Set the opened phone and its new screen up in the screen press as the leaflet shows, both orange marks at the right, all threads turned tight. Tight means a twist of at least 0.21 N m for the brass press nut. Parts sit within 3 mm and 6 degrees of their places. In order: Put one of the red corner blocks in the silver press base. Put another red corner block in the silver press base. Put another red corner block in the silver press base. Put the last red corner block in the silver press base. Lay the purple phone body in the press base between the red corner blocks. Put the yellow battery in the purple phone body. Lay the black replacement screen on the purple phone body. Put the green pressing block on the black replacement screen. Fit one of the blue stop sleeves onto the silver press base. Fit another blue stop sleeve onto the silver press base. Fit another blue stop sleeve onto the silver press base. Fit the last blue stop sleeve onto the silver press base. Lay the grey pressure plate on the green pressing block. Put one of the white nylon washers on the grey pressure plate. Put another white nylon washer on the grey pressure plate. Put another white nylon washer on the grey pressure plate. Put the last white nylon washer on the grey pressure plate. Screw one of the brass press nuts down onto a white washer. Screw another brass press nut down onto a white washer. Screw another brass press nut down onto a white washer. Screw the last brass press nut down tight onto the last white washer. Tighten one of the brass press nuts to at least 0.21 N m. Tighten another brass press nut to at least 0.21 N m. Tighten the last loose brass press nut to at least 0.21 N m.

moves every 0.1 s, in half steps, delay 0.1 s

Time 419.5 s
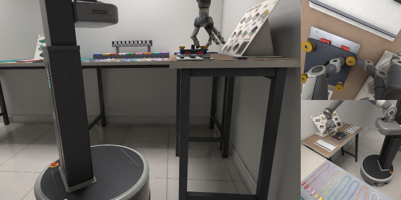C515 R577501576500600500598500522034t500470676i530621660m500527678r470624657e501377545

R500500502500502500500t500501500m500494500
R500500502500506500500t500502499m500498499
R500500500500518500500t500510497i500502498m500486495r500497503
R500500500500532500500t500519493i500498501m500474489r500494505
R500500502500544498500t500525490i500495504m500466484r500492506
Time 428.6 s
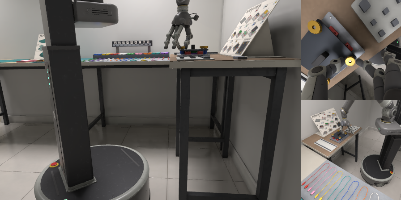C515 R542501548500600500429500430033t500470675i530598675m500526677r470599675e472363562

R500498500500406500500t500499501i500519487r500516490
R502500502500406500500i500513490r500513490
R502500502500406500500t500501500i500508493r500511491
R500500500500406500500i500505496
R500498500500406500500r500505496
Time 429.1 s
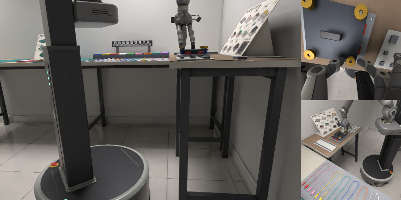C515 R542501549500600500514500401038t500468676i530622659m500529678r470621659e477357551

R500498500500412502500
R502500500500446502500
hold
R498500500
hold
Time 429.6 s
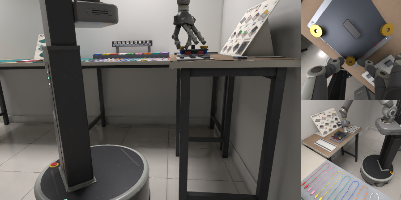C515 R542501549500600500561500421037t500469676i530625657m500529678r470625657e480355544

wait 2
Rt500504500m500496500
hold
Rt500504500m500496500
Rt500504500m500496500
R500500500500502500500t500504500m500496500
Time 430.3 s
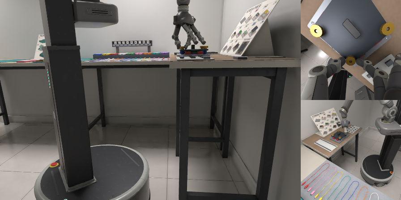C515 R542501549500600500561500420030t500472676i530625657m500525678r470625657e480355544

R500500500500506498500t500504500m500496500
R500500500500518498500t500503499m500495499r500499501
R500500498502534500500t500511496i500497503m500483494r500494505
R500500498502546500500t500519492i500493506m500471487r500493506
R500500500500550500500t500522491i500491507m500468485r500492506
